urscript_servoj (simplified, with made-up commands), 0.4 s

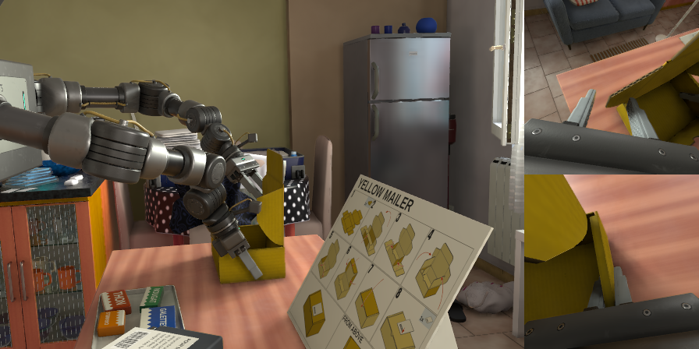R joints 74 17 -95 74 -54 -35 132, 671 -120 21, 51 4 -86, 9 -100 0, 9. L joints 89 32 -107 85 -30 -13 105, 717 156 152, 59 -38 -71, -54 -84 0, 50. Torso joints 790. Base. Camera 600 -1280 420, 8 99 -15, 100 -9 -4
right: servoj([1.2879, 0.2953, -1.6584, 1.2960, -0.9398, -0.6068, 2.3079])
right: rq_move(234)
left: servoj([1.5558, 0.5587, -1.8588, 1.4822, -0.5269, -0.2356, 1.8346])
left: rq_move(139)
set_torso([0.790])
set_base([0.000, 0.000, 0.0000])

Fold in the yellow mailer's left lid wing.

right: servoj([1.2615, 0.2991, -1.6852, 1.2822, -0.8514, -0.6332, 2.2640])
right: rq_move(255)
left: servoj([1.5399, 0.5313, -1.8309, 1.6423, -0.6161, -0.4716, 2.0278])
left: rq_move(162)
set_torso([0.788])
set_base([0.000, 0.000, -0.0001])
